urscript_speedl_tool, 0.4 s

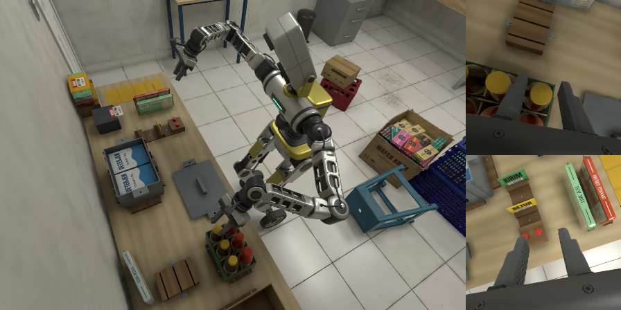R -193 772 1008, -49 85 -19, -34 1 94, 37. L 27 869 317, -52 79 -32, -52 0 85, 38. Base. Camera 1067, 7 81 59, 100 -9 0

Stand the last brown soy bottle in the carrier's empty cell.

speedl(in_tool([0.000, 0.000, 0.000, 0.00, 0.00, 0.00]), a=5) # right
rq_move(169) # right
speedl(in_tool([0.040, -0.153, -0.140, 0.00, 0.01, 0.00]), a=5) # left
rq_move(93) # left
set_base([0.000, 0.000, 0.000])
